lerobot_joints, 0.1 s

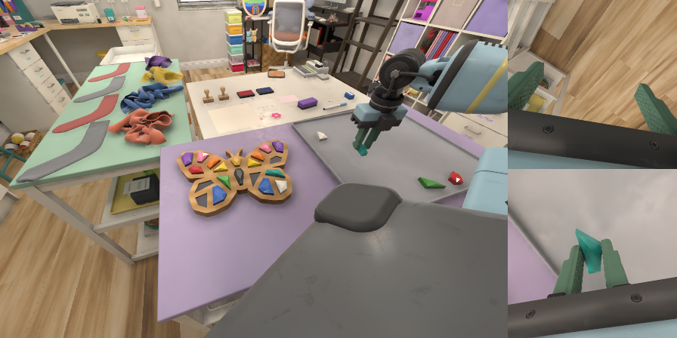R joints 101 111 -71 112 -84 86 39, 304 -592 79, 0 0 -100, -60 -80 0, 23. L joints 15 126 40 110 128 -94 39, 413 335 286, 0 0 -100, 0 100 0, 110. Torso joints 329. Base. Head -43 46. Camera 198 -55 431, 51 -47 -72, -68 -73 0
{"right_j1.pos": 100.8, "right_j2.pos": 110.6, "right_j3.pos": -71.0, "right_j4.pos": 111.6, "right_j5.pos": -83.5, "right_j6.pos": 86.2, "right_j7.pos": 39.0, "right_grip.pos": 21, "left_j1.pos": 15.0, "left_j2.pos": 126.0, "left_j3.pos": 40.0, "left_j4.pos": 109.8, "left_j5.pos": 128.3, "left_j6.pos": -93.6, "left_j7.pos": 39.1, "left_grip.pos": 100, "t1.pos": 329.3, "forward.pos": 0.0, "left.pos": 0.0, "turn_left.pos": 0.0, "pan.pos": -42.9, "tilt.pos": 45.9}

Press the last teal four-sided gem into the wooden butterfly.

{"right_j1.pos": 100.2, "right_j2.pos": 104.8, "right_j3.pos": -67.6, "right_j4.pos": 117.0, "right_j5.pos": -84.6, "right_j6.pos": 88.2, "right_j7.pos": 35.1, "right_grip.pos": 12, "left_j1.pos": 15.1, "left_j2.pos": 126.0, "left_j3.pos": 40.1, "left_j4.pos": 109.7, "left_j5.pos": 128.4, "left_j6.pos": -93.7, "left_j7.pos": 39.1, "left_grip.pos": 100, "t1.pos": 328.1, "forward.pos": -0.1, "left.pos": -0.2, "turn_left.pos": 0.0, "pan.pos": -42.8, "tilt.pos": 45.8}
